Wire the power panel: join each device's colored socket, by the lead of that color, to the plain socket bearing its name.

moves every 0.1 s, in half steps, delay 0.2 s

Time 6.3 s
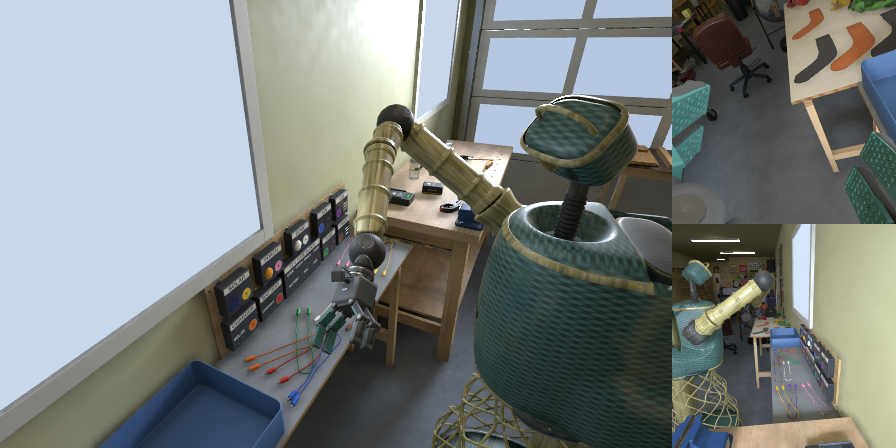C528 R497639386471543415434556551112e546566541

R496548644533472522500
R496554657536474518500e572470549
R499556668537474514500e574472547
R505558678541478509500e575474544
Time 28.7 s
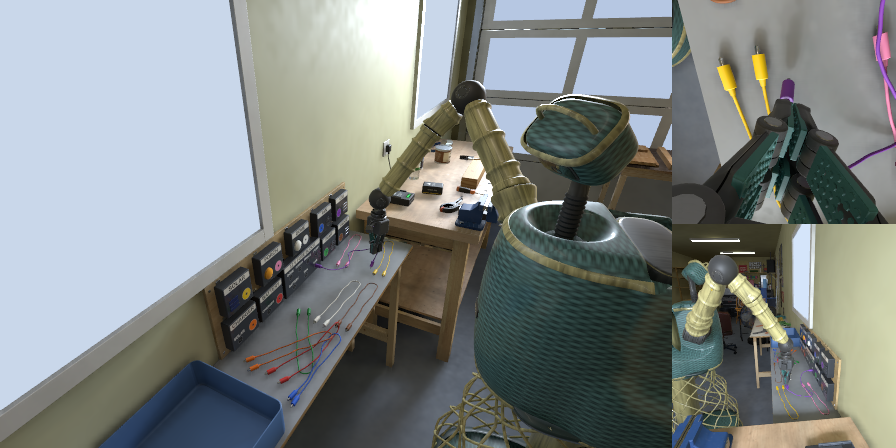C528 R540707588496600497439500579000e614557585

R558406570e594466474
R553412573e534436437
R546412573501502498500e481414403
R539412569501510496500e450418397
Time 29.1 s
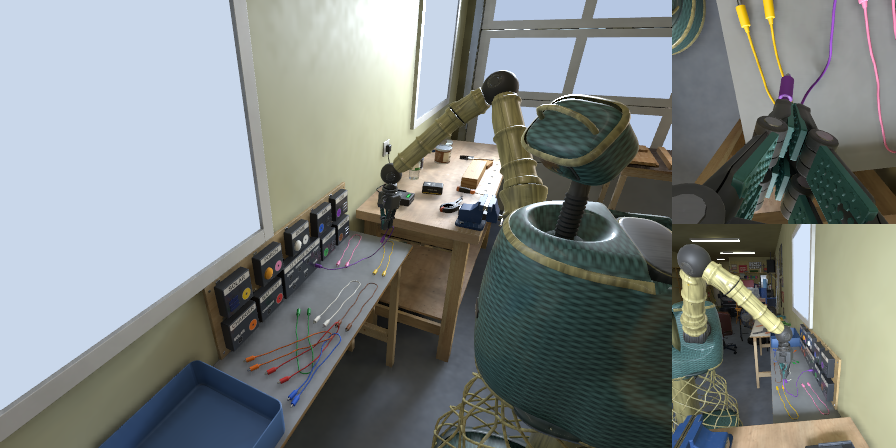C528 R552687603495600497439500579000e638549581

R508430552503532497500e419440411
R473452538502552499500e405464437
R443484518501562498500
R432512498501564498500
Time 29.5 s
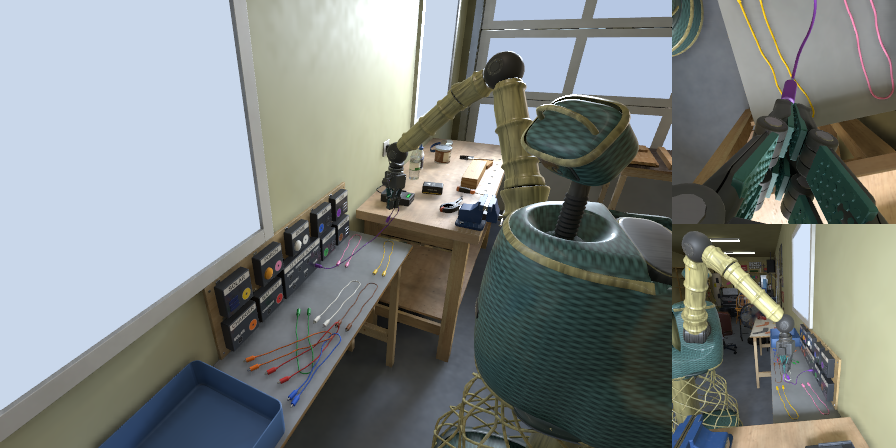C528 R558670616496600498452500588000e630534562

R427520480501566498500
R424516469501564498500
R416518465502564501500
R413522470502562501500
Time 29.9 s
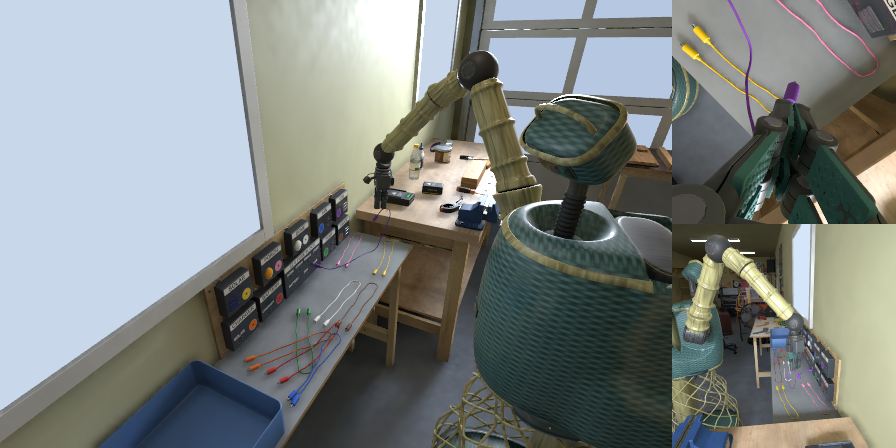C528 R543672616497600499499501600000e608532553

R412526482500558500500
R415524491500548500500
R436518499500528500500
R464510504500510500500
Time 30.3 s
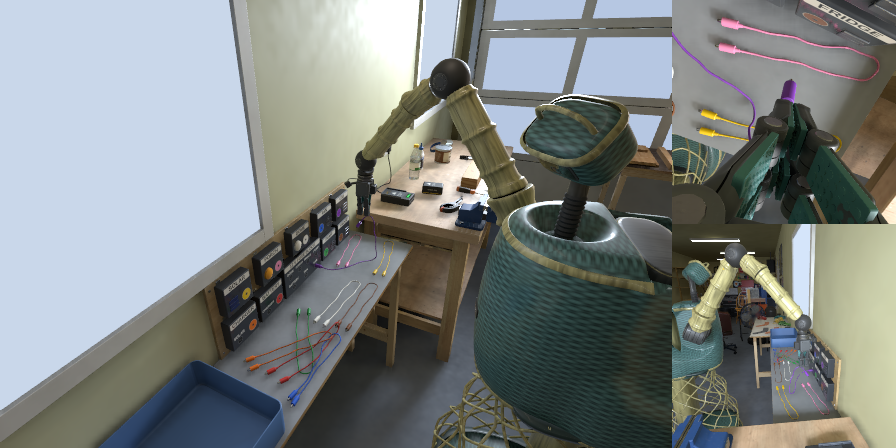C528 R524677610497600501542500591000e584536543

R486504506499502502500
hold
hold
hold
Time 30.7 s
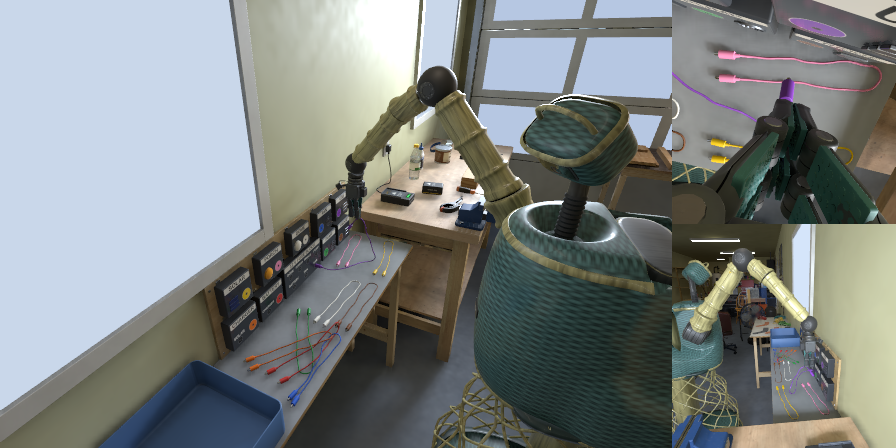C528 R517679611497600501550500587000e574541541

hold
hold
R507506504
R519514507502504501500
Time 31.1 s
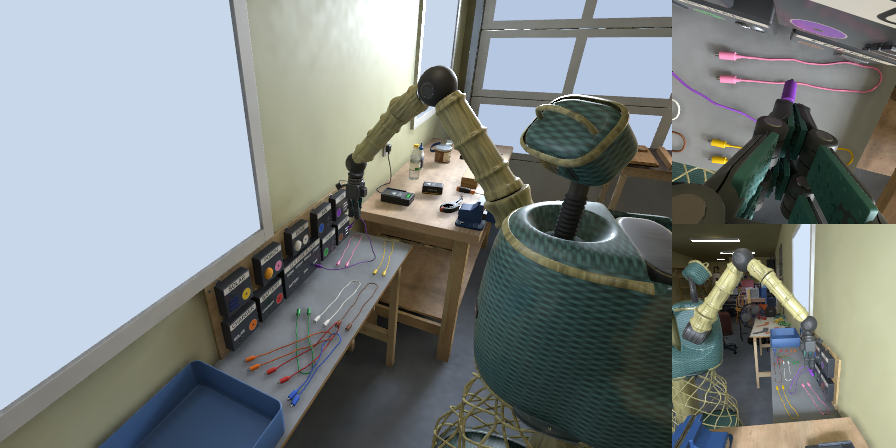C528 R517679611497600501549500587000e575541542

R536530514500514500500
R546542521500526500500
R552554529500542500500
R552560531500556500500
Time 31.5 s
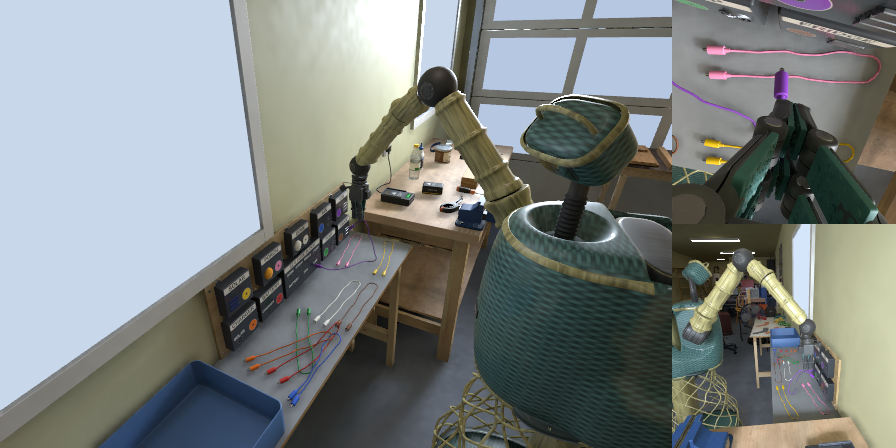C528 R522684613497600502555500583000e575542544

R543558531501564498500
R536556529502564499500e451540505
R529556529502564499500e450544507
R527560528500564500500e453550514
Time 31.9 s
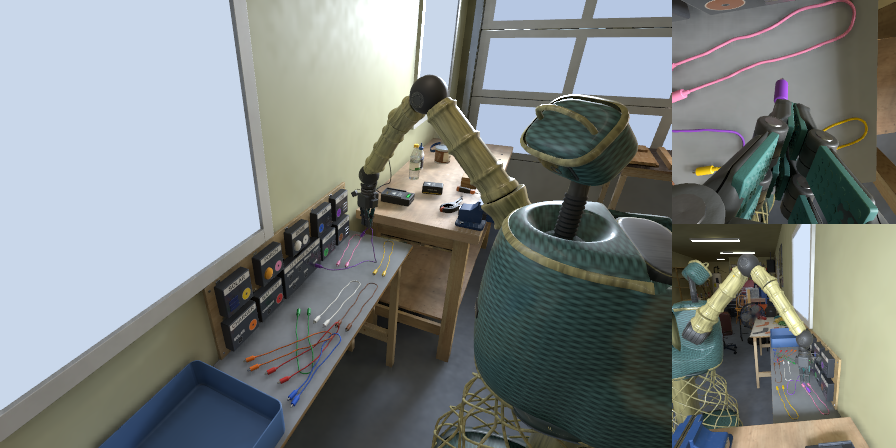C528 R532696620498600503584500554000e570548548

R524570527500564500500e453558520
R521578522502560499500
R511576505502546499500
R505566489502532501500
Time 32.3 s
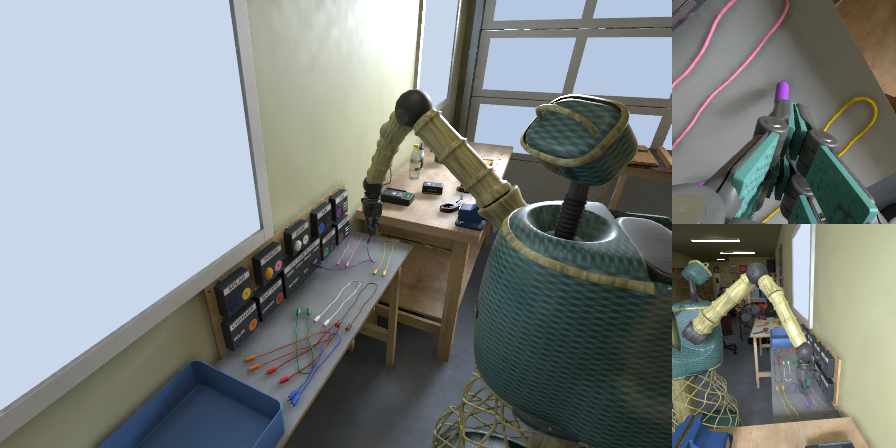C528 R537710626500600503600500509000e560558551

R501542482502518501500
R499524481500506500526
R497508487
R500500494500500500500
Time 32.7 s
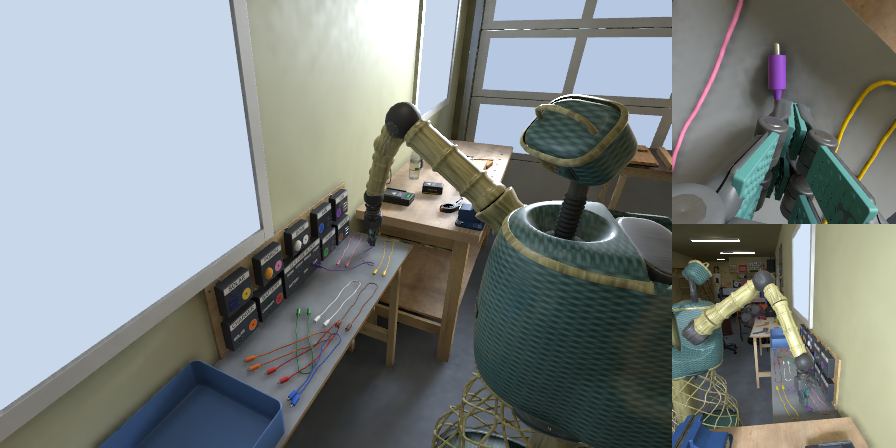C528 R538723625501600504599500488000e553568554

hold
R500498500
hold
hold
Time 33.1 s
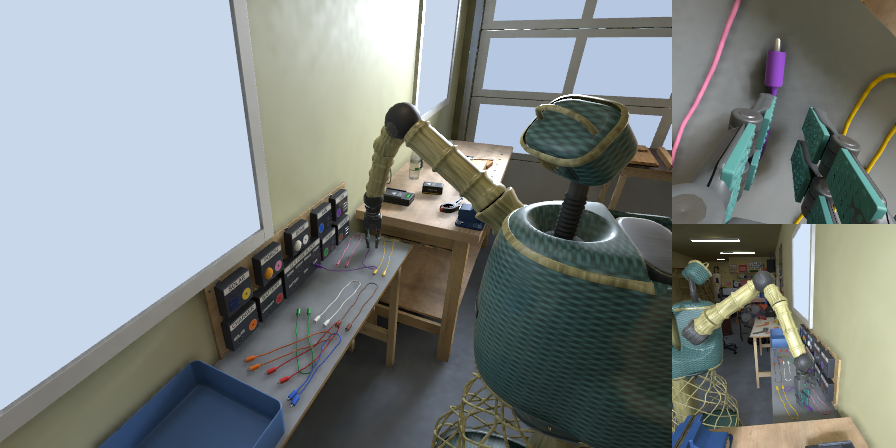C528 R538723623501600504599500488026e553568553

R500490500500500500530
R500478500500498500500
R498462499500492500500
R496452499500484500500
R489460503500478500500
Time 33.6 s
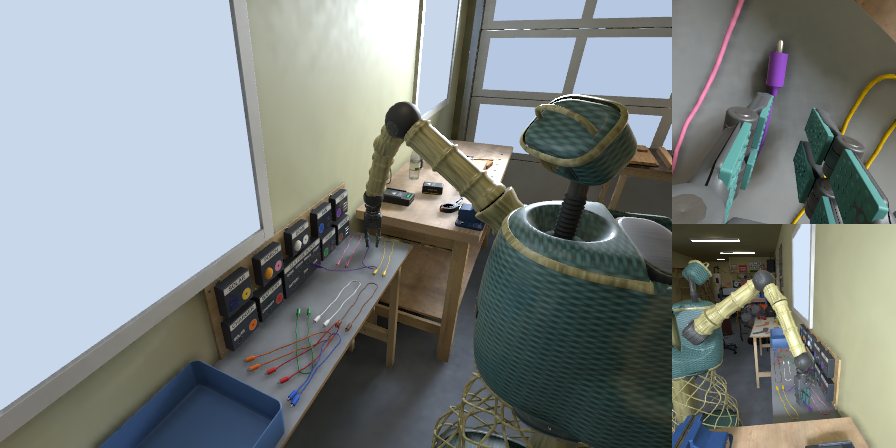C528 R538722624501600504599500489040e553567553

R484480506500476500500
R488502505500484500500
R495514503
hold
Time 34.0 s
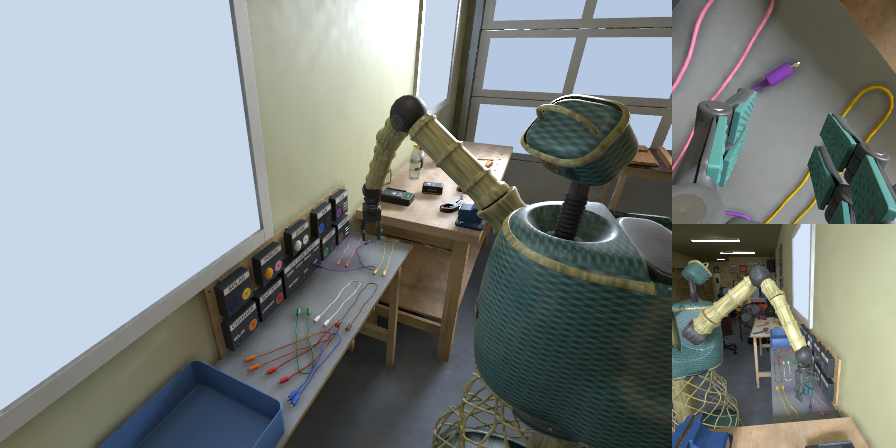C528 R536714624500600504600500503056e556562551

R501502498
hold
hold
R496494499500508500500
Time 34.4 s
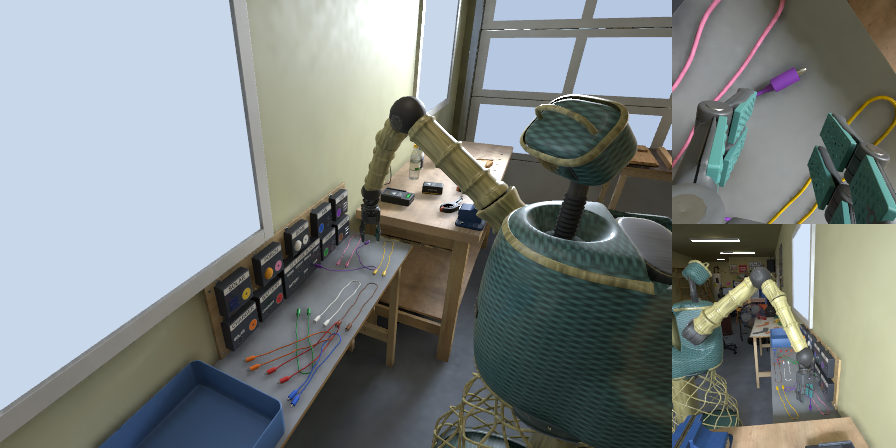C528 R535716625500600504600500506056e556563552

R490484497500520500500
R482472497500536500500
R478468498500550500500
R472474496500562500500e446520440
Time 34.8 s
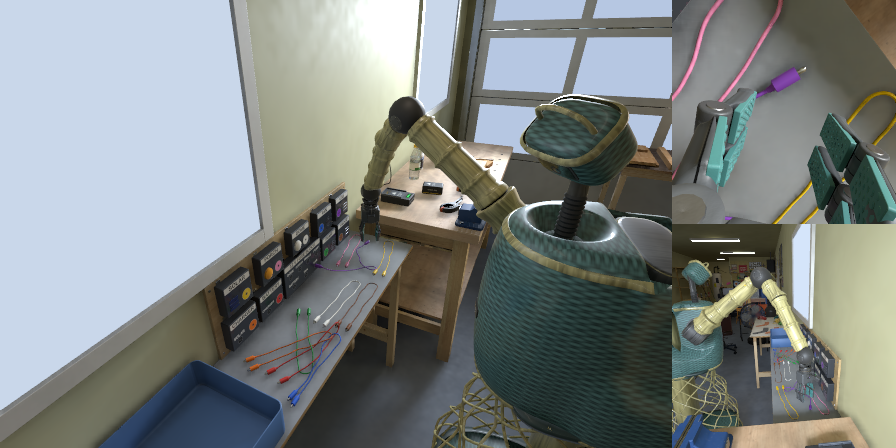C528 R535715625500600504600500499056e555563550

R470486496501568498500e438534439
R471510498501566498500e443546459
R478528504500556500500e455550483
R490534508500536500500e471542500
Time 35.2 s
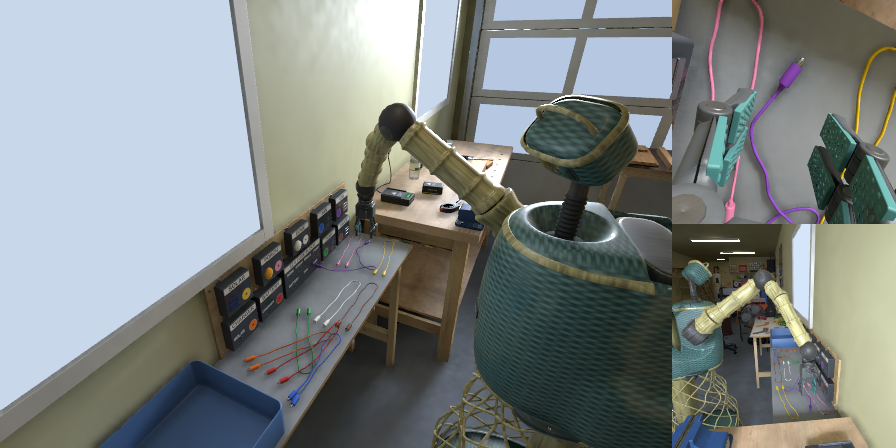C528 R529709624502600503590500456056e544567539

R496528505500516500500e488524507
R500514500e496510505
hold
hold
